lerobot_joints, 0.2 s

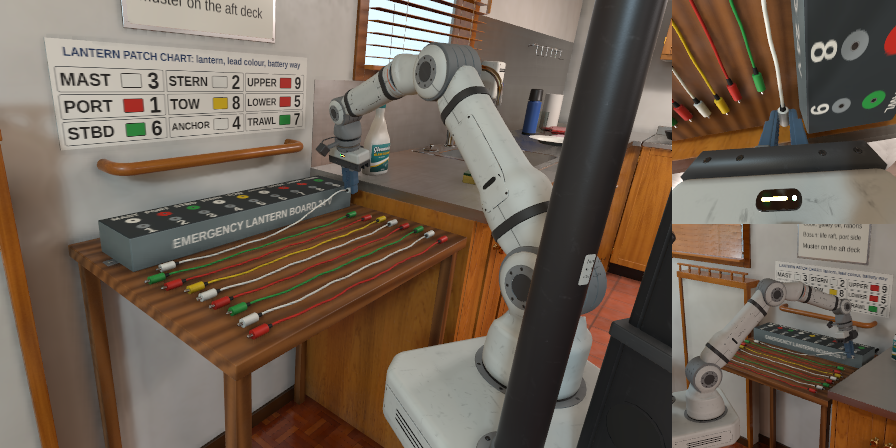R joints -7 40 72 -15 61 -101, 737 37 73, 16 -20 -97, 90 42 6, 13. Torso joints 382. Base. Camera -376 521 392, 88 -35 -33, -35 -93 6
{"j1.pos": -7.3, "j2.pos": 40.4, "j3.pos": 71.5, "j4.pos": -14.6, "j5.pos": 60.9, "j6.pos": -100.9, "grip.pos": 12, "t1.pos": 381.5, "forward.pos": 0.0, "left.pos": 0.0, "turn_left.pos": 0.0}

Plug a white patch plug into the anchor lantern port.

{"j1.pos": -4.6, "j2.pos": 38.6, "j3.pos": 67.4, "j4.pos": -5.2, "j5.pos": 65.6, "j6.pos": -102.7, "grip.pos": 6, "t1.pos": 381.6, "forward.pos": 0.2, "left.pos": 0.0, "turn_left.pos": 0.0}
